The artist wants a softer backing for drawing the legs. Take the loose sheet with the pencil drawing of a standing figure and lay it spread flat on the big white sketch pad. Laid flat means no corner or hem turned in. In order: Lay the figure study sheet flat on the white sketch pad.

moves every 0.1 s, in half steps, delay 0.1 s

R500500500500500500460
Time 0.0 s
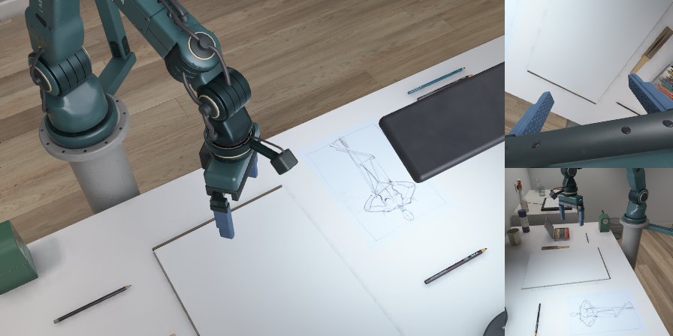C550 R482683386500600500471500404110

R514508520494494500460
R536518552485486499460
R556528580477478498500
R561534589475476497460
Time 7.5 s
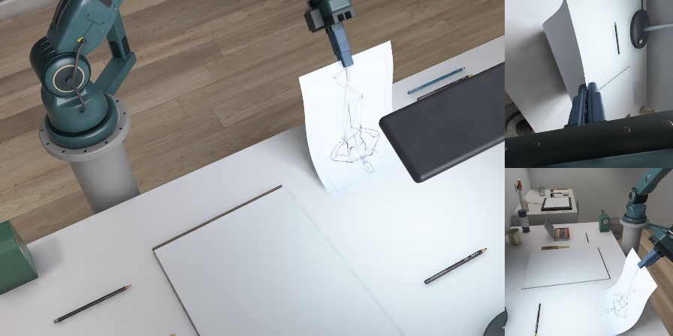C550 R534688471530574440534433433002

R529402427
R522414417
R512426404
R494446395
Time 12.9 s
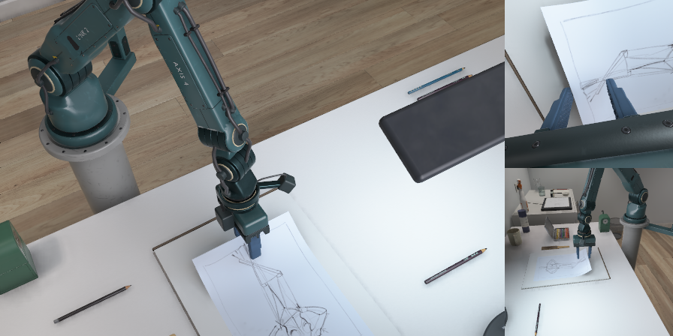C550 R481734400502600497548496412061

hold
hold
hold
R502454494
R506408489
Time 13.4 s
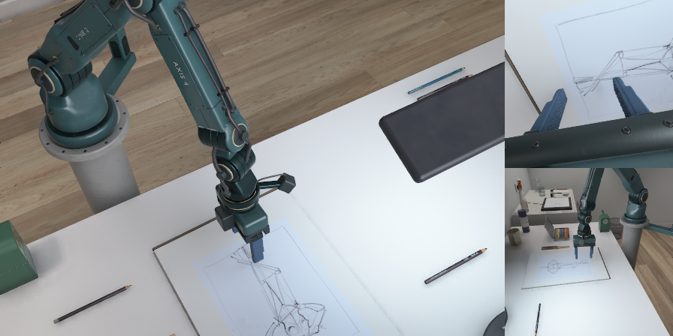C550 R481733400502600497548496412068

R513378475
R520382463
R526390452
R526404452
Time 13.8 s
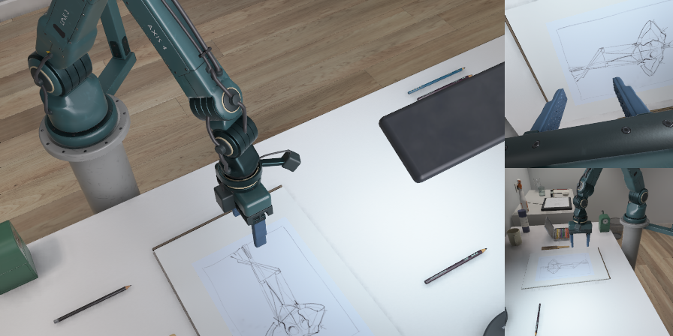C550 R484712395502600497548496413068

R519438466
hold
hold
hold
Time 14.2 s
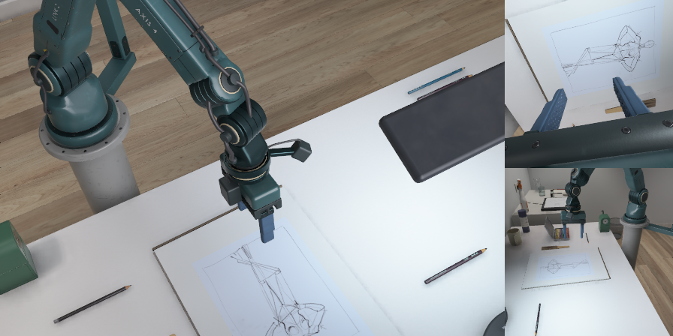C550 R487701389502600497548496413068

hold
hold
hold
hold
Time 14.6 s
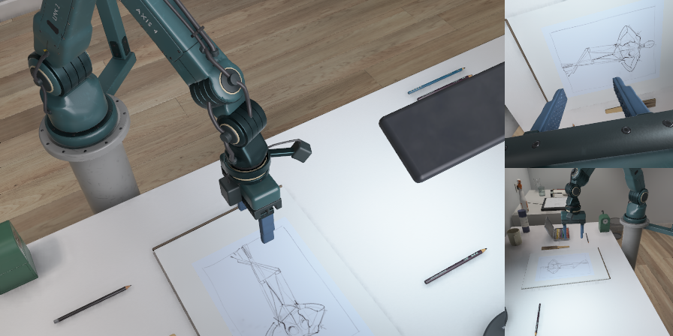C550 R487702389502600497548496413068

hold
hold
hold
hold
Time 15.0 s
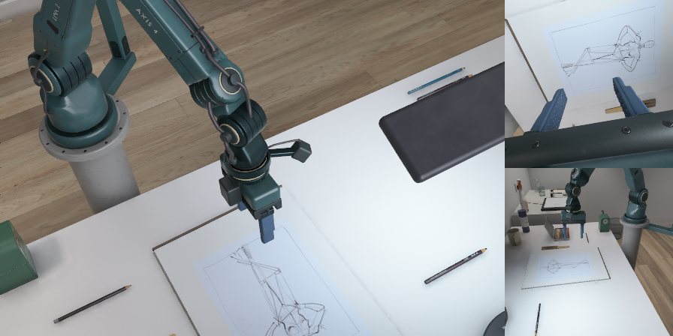C550 R487702389502600497548496413068

done
